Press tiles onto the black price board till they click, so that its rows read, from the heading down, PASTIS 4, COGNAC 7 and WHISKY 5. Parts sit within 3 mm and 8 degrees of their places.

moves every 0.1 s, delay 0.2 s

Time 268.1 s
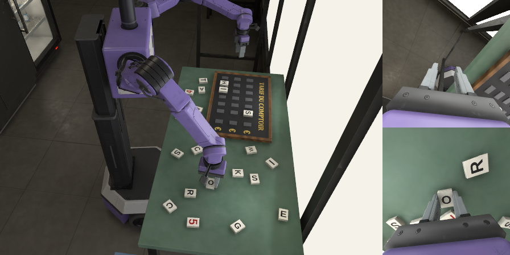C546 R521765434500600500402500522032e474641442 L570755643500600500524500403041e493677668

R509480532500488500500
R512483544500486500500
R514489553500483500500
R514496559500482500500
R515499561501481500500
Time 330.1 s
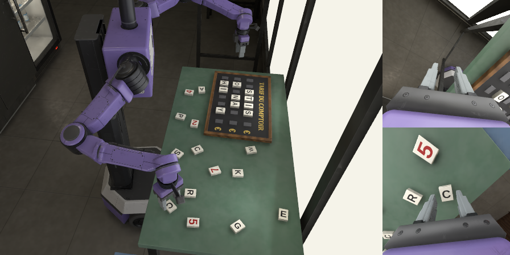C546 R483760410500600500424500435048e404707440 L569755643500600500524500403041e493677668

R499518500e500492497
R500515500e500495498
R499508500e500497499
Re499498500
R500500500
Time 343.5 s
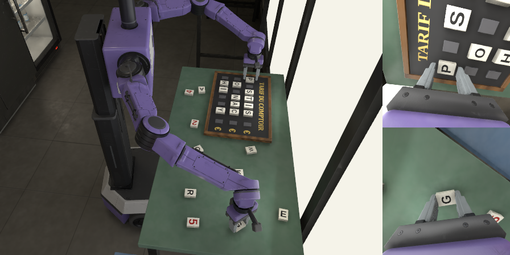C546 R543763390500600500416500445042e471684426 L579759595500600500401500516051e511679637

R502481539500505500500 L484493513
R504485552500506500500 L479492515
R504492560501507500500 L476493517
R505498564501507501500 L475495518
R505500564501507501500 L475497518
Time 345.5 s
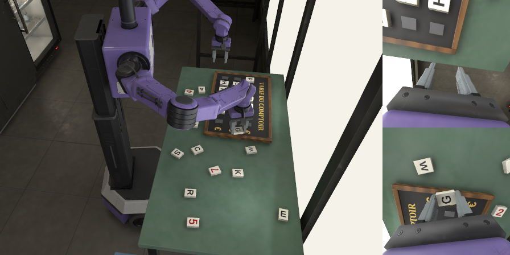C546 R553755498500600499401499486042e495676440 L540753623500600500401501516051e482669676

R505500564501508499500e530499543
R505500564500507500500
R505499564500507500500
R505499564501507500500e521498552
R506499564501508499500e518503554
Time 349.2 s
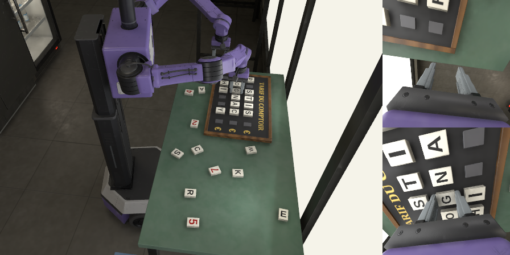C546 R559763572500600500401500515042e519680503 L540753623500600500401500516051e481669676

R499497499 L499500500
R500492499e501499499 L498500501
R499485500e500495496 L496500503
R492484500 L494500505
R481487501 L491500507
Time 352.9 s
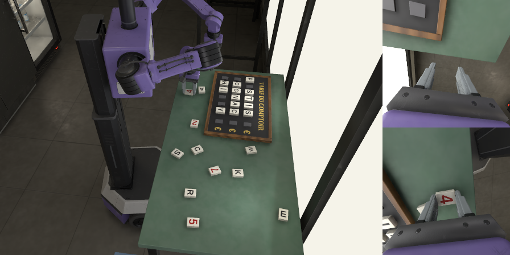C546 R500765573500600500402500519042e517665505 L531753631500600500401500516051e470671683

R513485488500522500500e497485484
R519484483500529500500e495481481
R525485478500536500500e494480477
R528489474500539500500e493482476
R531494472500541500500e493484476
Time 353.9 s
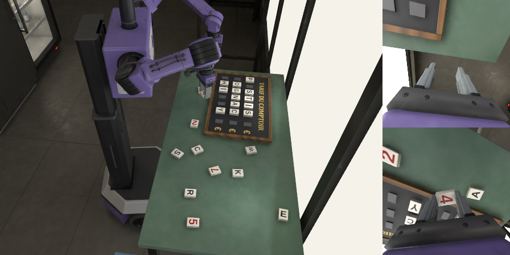C546 R520755555500600500463500593042e512652488 L530753631500600500401500516051e469671683

R533499471500541500500e494493488 L498500492
R532500471500542500500e494494489 L495501483500498500500
R532500471500542500500e495495491 L492501472500497500500
R532500471499542500500e496496493 L489501462500496500500
R533499471499541500500e497496495 L487502453500496500500
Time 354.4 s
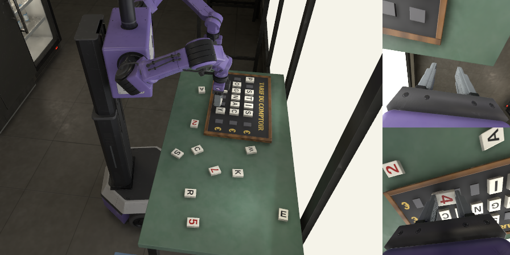C546 R535755541500600500530500595042e509649481 L529753627500600500401500514047e471671682

R533499471499541499500e498497496 L486502448500495500500
R533500471500541499500 L485503446500495500500
R532501471500541500500 L485503445500495500500
R532502471500541500500 L485504445499495500500
R531505472500541500500e503505502 L485505447499495500500
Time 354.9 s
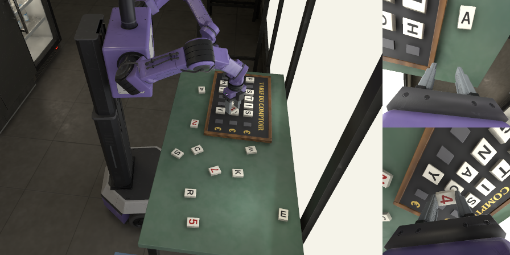C546 R551755527500600500584500554042e508647478 L523754605500600501400500506047e484668674

R528509475500538499500e505508502 L487509452499495500500
R524511479500533499500e506510503 L489512459499495500500
R518510485499525499500 L492513470
R511508490500517500500 L495511480499498500500
R506504496500509500500 L497506490
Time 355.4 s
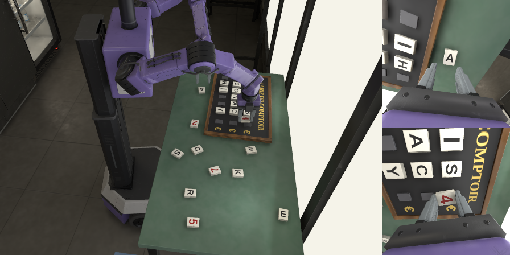C546 R564759515500600500600500496042e510650479 L517758582500600501400500498047e499669659

hold
hold
L500500500500500500500
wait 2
R499503499
R499506499
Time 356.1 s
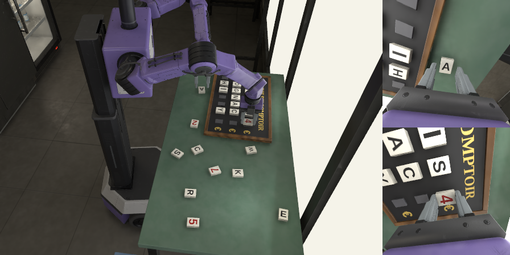C546 R566760514500600500599500484042e511652480 L516760578500600500400500497047e503671654

R499508499
R500508500
R500508500
R500510500
R500513500
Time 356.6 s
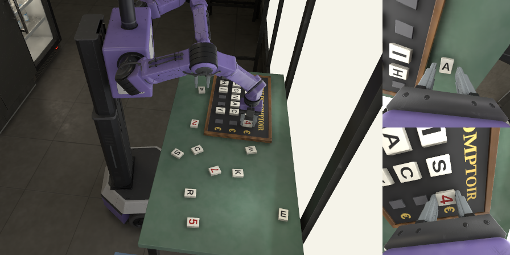C546 R566763514500600500599500484043e511653480 L516760578500600500400500497047e503671654

R500516500
R500517500501500500500
hold
hold
R500516499
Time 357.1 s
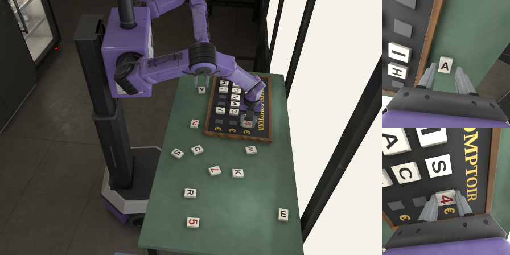C546 R566763514501600500599499484043e512654481 L515760578500600500400500497047e503671654

hold
R500515499 L503502500
R500508499 L503509500
R499500500e499499496 L503517499
R499498500 L503519499
R500497500 L501515500
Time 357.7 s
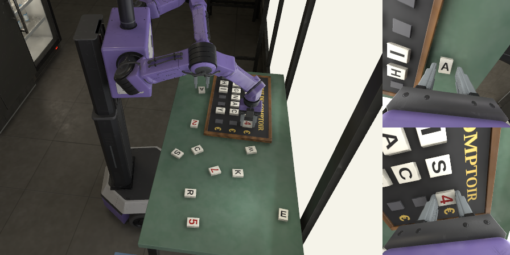C546 R566764514501600500599499484042e512653481 L515762579500600500400500497047e503672654

L499507500
hold
hold
hold
R500497500500500501510 L499500500500500500460
R500497500500500501509 L499500500500500500460
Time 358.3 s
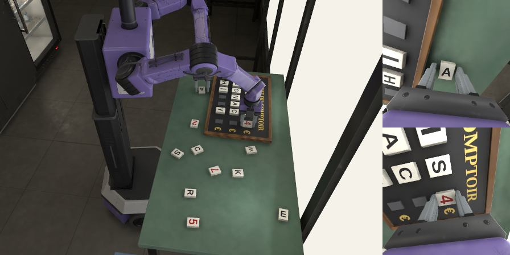C546 R566764514501600500599499484042e512653480 L516767578500600500400500497047e504675653

L500500500500500500468
hold
R499496500 L500496500
R499488500 L500488500
R498484496500497500500 L503482501500497500500
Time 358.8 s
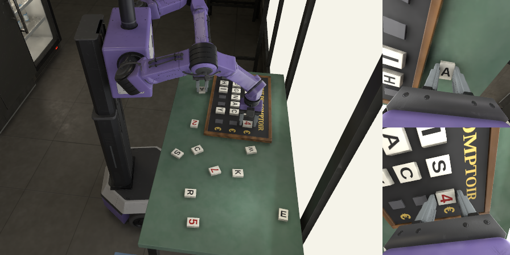C546 R566763514500600500599500484051e511653480 L516767578500600500400500497032e504675653

R496486488499491500500 L508482501500492500500
R494489477500483500500 L517483501500486500500
R492491466500475500500e487498464 L528482501500480500500
R490493456500468500497e483502455 L539483502500474500500
R487496448500463500500e479506450 L547489503500470500500
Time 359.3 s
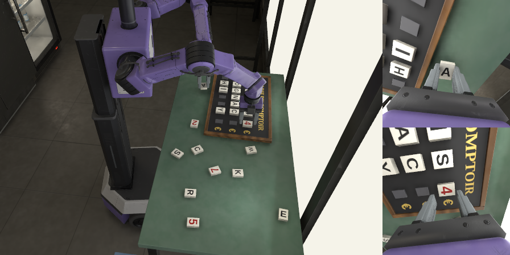C546 R565757510500600500600500495051e508649476 L519760579500600500401500488032e503672654

R486499444500461500500e476509450 L552495504501468499500
R485500444499459501500e473513450 L554498504501467499500
R485501444499459501500 L554499504500466499500
R486501443499459500500 L554500504500466499500
R486501443500459500500 L554501504500467499500
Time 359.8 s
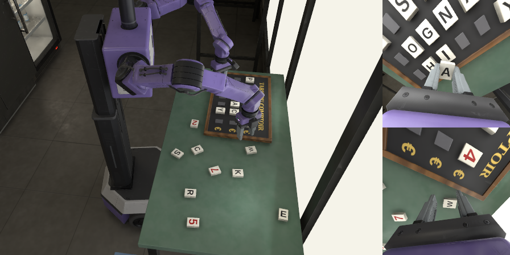C546 R559755486501600501586499551048e498652453 L540755580500600501418500443032e505673650

R485501443499459500500e464524462 L554502504500467499500
R486504446499461500500e467526468 L551505504500468499500
R488510452499465500500e473524476 L545510503500471499500
R491512462499472501500e481521484 L536512503500477499500
R494512474499479501500e488516490 L526512503500483499500
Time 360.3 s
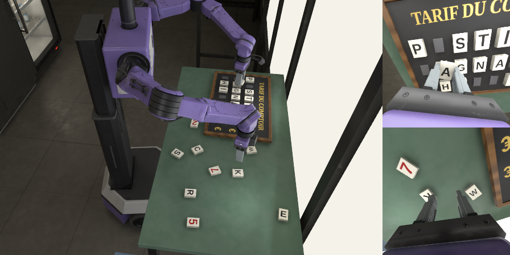C546 R552756460501600501535499594048e481662434 L566756582499600500459500409032e510678640

R496508485499487500500e494509495 L516509502500489499500
R498504493e498504498
R499500498500498500500
hold
R500500500
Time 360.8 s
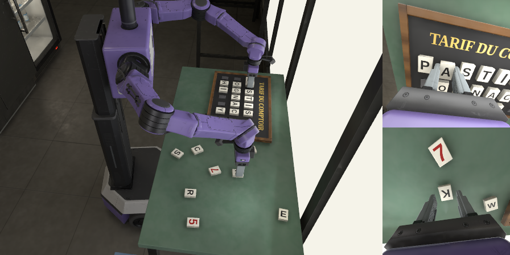C546 R549760448500600500504500600048e475669429 L577760582500600500485500401032e512683631

hold
L500501500
L500504500
L500507500
L500508500
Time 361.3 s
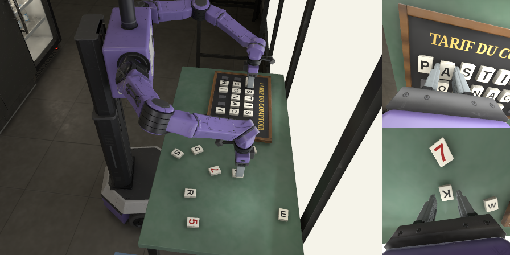C546 R549760447500600500504500600048e475669429 L577760582500600500485500401032e512683631

L500508500
L500509500
L500510500
L500515501
L500517501
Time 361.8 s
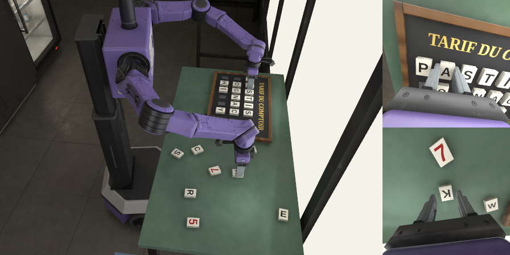C546 R549760447500600500504500600048e475669429 L577763582500600500485500401032e513685631

hold
hold
R503510501 L500508500
R503518500 L500500500
R502520500 L500498500
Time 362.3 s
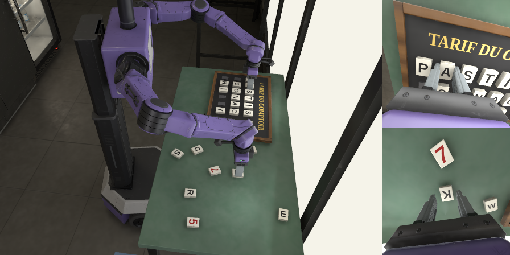C546 R548760447500600500504500600048e475669429 L577763582501600500485500401032e513685630

R501514500
R499507500 L500497500
hold
hold
hold
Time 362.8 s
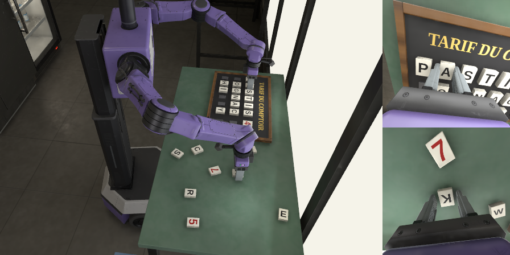C546 R549767447500600500504500600048e478670430 L577763582500600500485500401032e512685631

R500500500500500500460 L500497500500500500510
R500500500500500500460 L500497500500500500509
R500500500499500500468
hold
R500498500 L500500501
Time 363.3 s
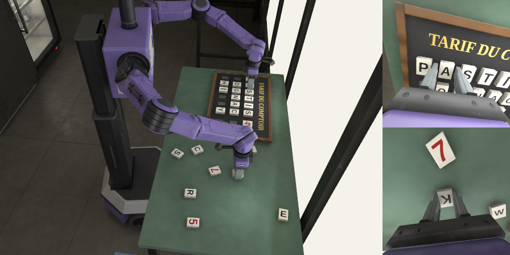C546 R549767447500600500504500600032e478670430 L577762582501600500485500401041e512684631

R500492500 L500493501
R500484501 L500485500
R499481507 L499485501
R498481515 L499491502
R496482526500501500500e498493501 L499494505
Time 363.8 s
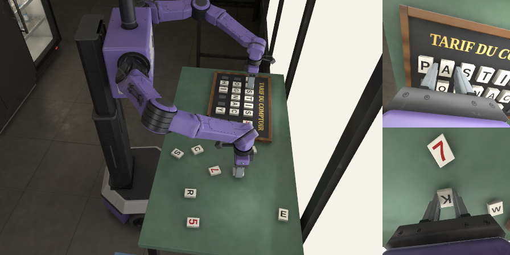C546 R549763448500600499504501600032e477669430 L577759582500600500485500401041e512683631

R496481536500502500500e502489504 L499495506
R495486547e510486509 L499493507
R494492555501502500500e518483515 L499492508
R493498559501502500500e523483519 L499492510
R494499560501502500500e526483523 L500493510
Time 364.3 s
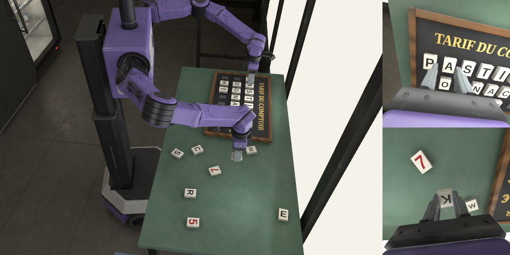C546 R547755463500600499506501600032e478664431 L577756585500600500485500401041e512681634

R494500560e528484526 L500495509
R493500560501502500500e529485530 L499496508
R493500560501502500500e529487533 L499497506
R494500561501502500500e528489536 L499498505
R494500561501502500500e527491538
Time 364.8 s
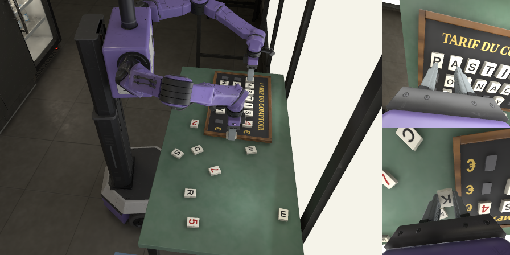C546 R545755491500600499509501600032e490656443 L577753589500600500485500401041e511678637

R494500560e526492541
R494500560501502500500e524493543
R493500560501502500500e522495545
R494501561501502500500e520498546
R494502559500502500500e518501546
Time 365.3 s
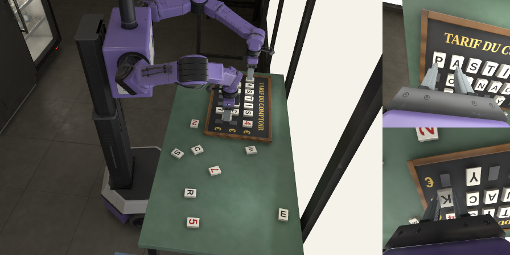C546 R542755520500600499512501599032e503651461 L577753590500600500485500401041e510678638

R495507554
R496511546501502500500
R497512533
R498510522
R499506511
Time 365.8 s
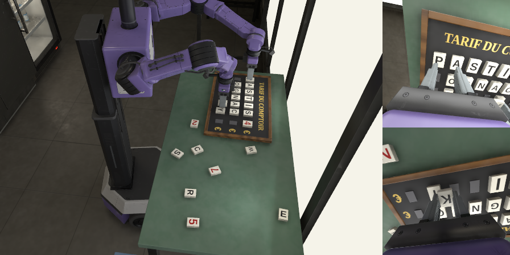C546 R539758545499600499515501599032e511652483 L577753590500600500485500401041e510678638

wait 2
R500500500
hold
R500501500
R500503500
R500506500
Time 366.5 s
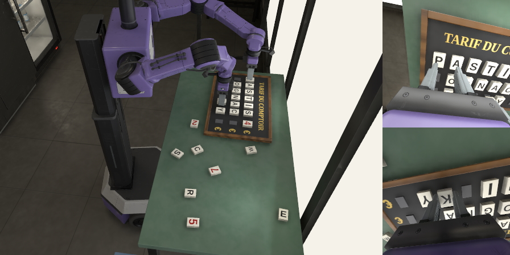C546 R539760549500600500516500599032e513653488 L577753590500600500485500401041e510678638

R500507500e502506500
R500508499e502506500
R500508500e503507501
R500509500500500499500
R500513500
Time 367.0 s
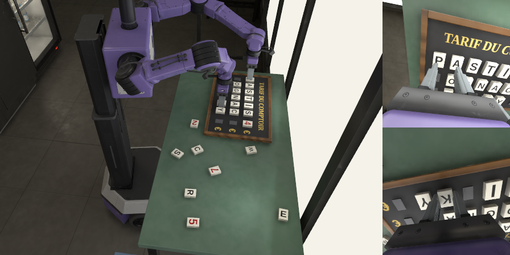C546 R539763549500600500516500599032e514655489 L577753590500600500485500401041e510678638

R500517499
R500517499
hold
hold
R500508500
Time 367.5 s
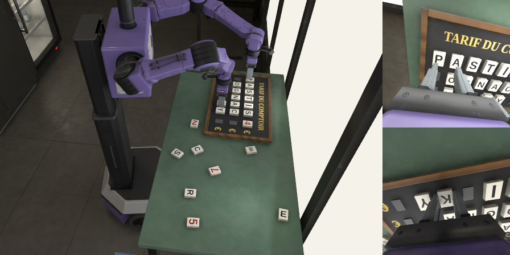C546 R539764549501600500516500599032e514656489 L576752590501600500485500401041e511678638

R500501500
R500499500
R500498500
hold
hold
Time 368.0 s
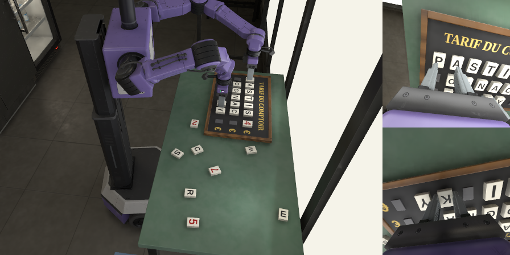C546 R539764549501600500516500599032e514655489 L577753590500600500485500401041e510678638

hold
L500500500
hold
R500498500500500501510
R500498500500500501509
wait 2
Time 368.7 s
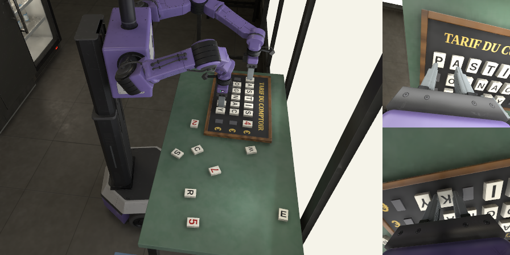C546 R539763549501600500516500599041e514655489 L577753590500600500485500401041e510678638

R499499500
R500492500
R500484500e496493495
R500480500e495491493
R499482500e496492494
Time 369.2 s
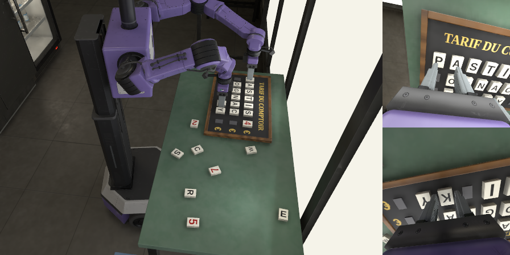C546 R539761549500600500516500599041e513654489 L577753590500600500485500401041e510678638

R500488500e497495497
Re499498499
hold
hold
B500500497
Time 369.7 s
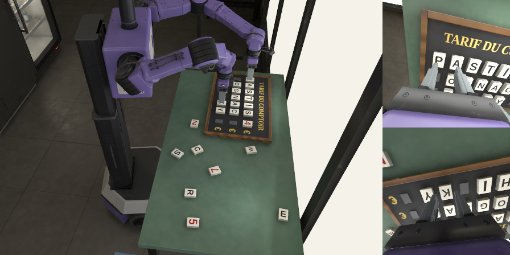C546 R539755549500600500516500599041e512651486 L577753590500600500485500401041e510678638

B500500488
B501500474
R500500498 L500500498 B501500460
B502500449
L500500497 B502500440
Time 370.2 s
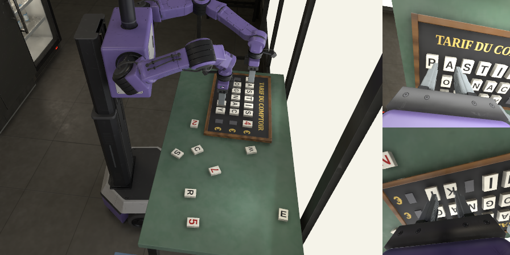C546 R538755544500600500521500598041e509651484 L578753583500600500480500402041e514678635

R499500499 B502500432
R499500499 B502500427
B502500425
B502500425
B502500427
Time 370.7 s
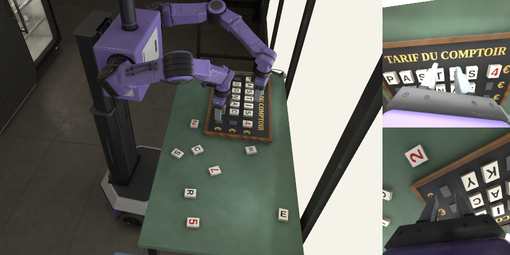C546 R533755516500600500544500590041e491651466 L582753544500600500457500410041e531678613

B502500432
B502500439
B502500448
B502500460
R501500501 B501500473
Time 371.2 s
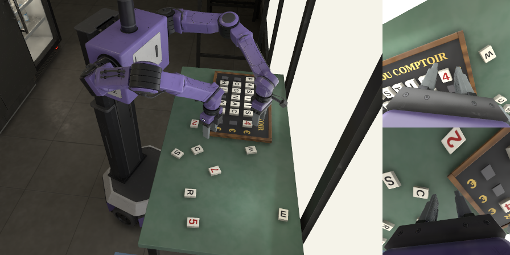C546 R521755490500600500565500576041e467651452 L575753505500600500435500424041e543678583

R501500502 L501500502 B500500486
L501500503500500500500
hold
hold
hold
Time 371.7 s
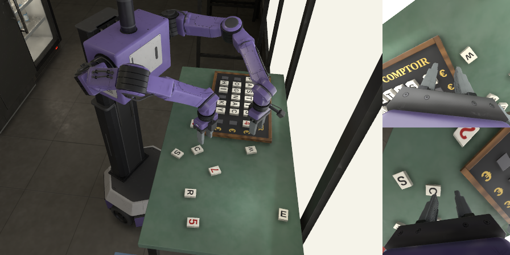C546 R516755484500600500570500571041e458651449 L571753495500600500430500429041e546678573

hold
hold
hold
L498501494500506500517
L495502486500513500500
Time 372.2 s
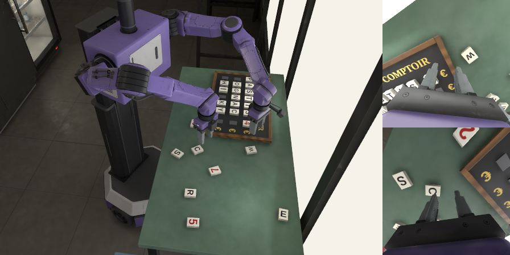C546 R517755484500600500570500571041e458651449 L571753495500600500430500429041e546678573

L492505476500522500500
L490508470500529500500
L490512469500532500500
L491514472500531500500
L493514478499525500500
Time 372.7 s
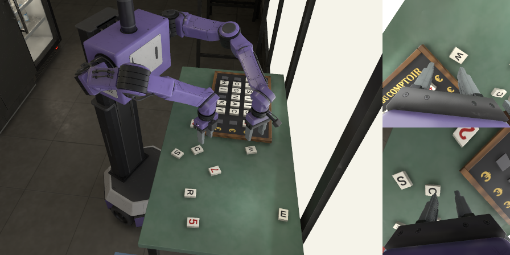C546 R517755484500600500570500571041e458651449 L568755486500600500412500453058e543680565

L495511484499518500500
L497506492
L499502497500504499500
hold
hold
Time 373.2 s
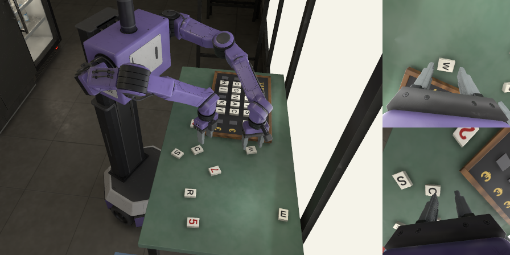C546 R517755484500600500570500571041e458651449 L566760478499600500401499483058e536685554

hold
L500508500
L501516500
L500519500
L500515500
L500508500499499500500
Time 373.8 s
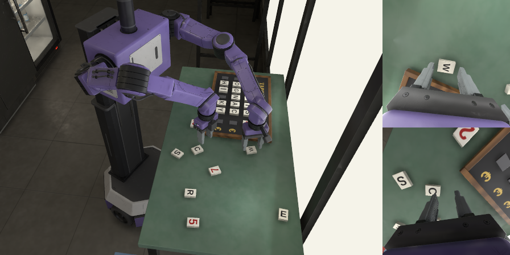C546 R517755484500600500570500571041e458651449 L566763478500600500401500484058e536687554

hold
hold
hold
L500500500500500500460
L500500500500500500460
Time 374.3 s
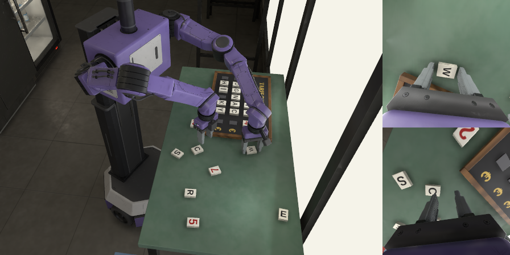C546 R517755484500600500570500571041e458651449 L566767478500600499402500483058e536689554

L500500500500500500460
L499500500500500500490
R500500497500499500507 L499495500500500500490
R499500491500498500500 L500487500500500500490
R497499483500496500500 L500482503500497500500
